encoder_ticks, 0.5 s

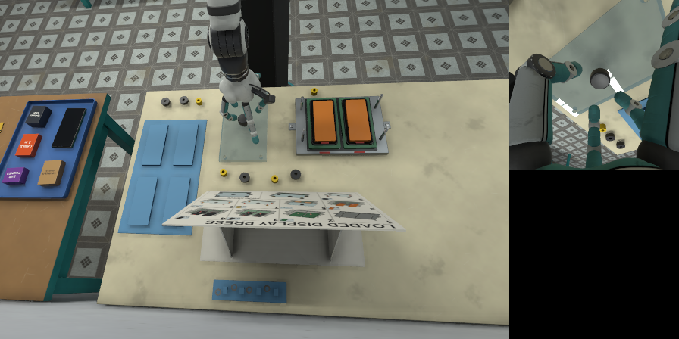R joints -1 30 128 1 23 89, 460 7 84, -1 1 -100, 1 -100 -1, 59, tips 0 -38 146, 109 -35 133, 22 30 146, -22 30 146, -111 -36 131. Torso joints 780. Base. Camera 928 114 739, -39 -10 -92, -3 99 -10
2040,2385,3501,2058,2309,3066,59,0,-38,146,109,-35,133,22,30,146,-22,30,146,-111,-36,131,780,0,0,2048

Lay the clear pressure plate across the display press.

2056,2409,3490,2049,2295,3058,59,0,-38,146,113,-36,129,23,30,146,-22,30,147,-114,-37,128,780,0,0,2048
